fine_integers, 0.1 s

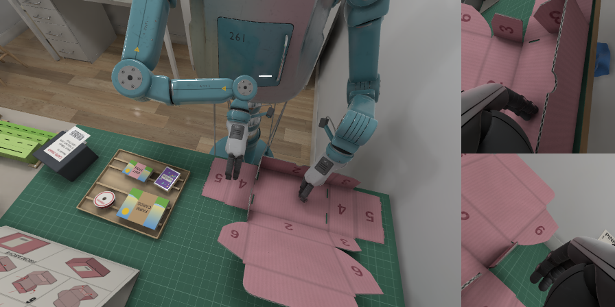R 415 1 85, 34 -1 -94, 94 -5 34, 37, tips 15 21 125, 21 73 125, 4 73 125. L 392 252 31, -8 30 -95, -74 62 26, 96, tips 15 10 123, 21 -106 124, 4 -107 125. Base. Camera 688 26 630, -51 -7 -86, -16 99 1
41454,95,8530,20814,19742,3540,3750,1532,2065,12466,2131,7311,12546,406,7318,12499,39247,25162,3067,-12555,27812,4756,9600,1504,1036,12318,2143,-10551,12431,400,-10661,12500,0,0,0

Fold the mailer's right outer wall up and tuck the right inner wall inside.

42313,-5279,7856,21821,20701,1852,6496,1532,565,12466,2131,8811,12546,406,8818,12499,38845,25191,1893,-12490,28177,5420,9600,1502,1056,12229,2043,-10651,12431,736,-11301,12500,-10,0,2
